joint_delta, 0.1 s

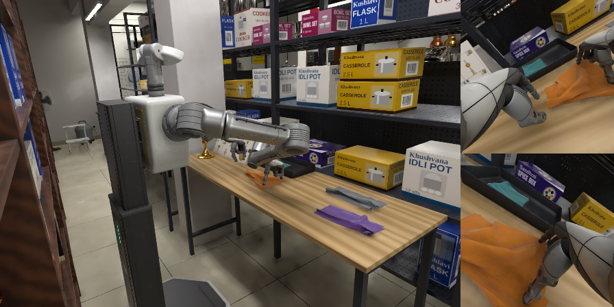R joints 68 40 -98 109 23 -65 110, 620 -41 14, 1 11 -99, 100 0 1, 80, tips 8 -19 130, 17 109 135, 7 47 80, -11 44 72. L joints 51 61 -75 135 25 -74 95, 545 158 103, 0 -14 -99, -100 1 0, 19, tips 14 -26 134, 17 -76 136, 7 -47 80, -11 -43 72. Torso joints 729. Base. Camera -339 -1153 597, 51 81 -28, 84 -54 -6

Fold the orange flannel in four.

R500498501492502505497506t500499499i500509496m500500500r500500500 L500500500500500500500499t500500500i500500500m500500500r500500499 B500500500
